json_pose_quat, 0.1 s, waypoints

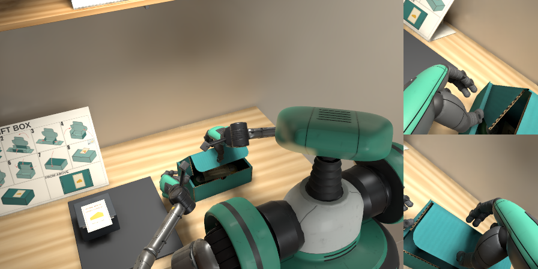R 520 15 1033, 22 -1 -98, 98 -1 22, 53, tips 15 13 124, 24 81 126, 7 81 125, -10 40 66, -22 39 59. L 552 133 943, 55 -68 -49, -75 -66 7, 30, tips 18 -24 124, 24 -70 125, 6 -70 125, -10 -40 66, -22 -39 59. Base. Camera -410 470 1912, 72 -32 -61, -43 -90 -4
{"right": {"position": [0.520, 0.015, 1.033], "rotation": [0.080, 0.707, 0.699, 0.073], "gripper": 0.053, "thumb": [0.015, 0.013, 0.124], "index": [0.024, 0.081, 0.126], "middle": [0.007, 0.081, 0.125], "ring": [-0.010, 0.040, 0.066], "little": [-0.022, 0.039, 0.059]}, "left": {"position": [0.552, 0.133, 0.943], "rotation": [0.236, 0.795, -0.338, 0.444], "gripper": 0.030, "thumb": [0.018, -0.024, 0.124], "index": [0.024, -0.070, 0.125], "middle": [0.006, -0.070, 0.125], "ring": [-0.010, -0.040, 0.066], "little": [-0.022, -0.039, 0.059]}, "base": [0.000, 0.000, 0.000]}

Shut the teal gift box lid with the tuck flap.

{"right": {"position": [0.541, 0.014, 0.995], "rotation": [0.089, 0.705, 0.698, 0.084], "gripper": 0.052, "thumb": [0.015, 0.014, 0.124], "ring": [-0.010, 0.040, 0.065], "little": [-0.021, 0.040, 0.058]}, "left": {"position": [0.552, 0.133, 0.936], "rotation": [0.233, 0.798, -0.337, 0.443], "gripper": 0.032, "thumb": [0.013, -0.023, 0.125], "little": [-0.021, -0.039, 0.058]}}
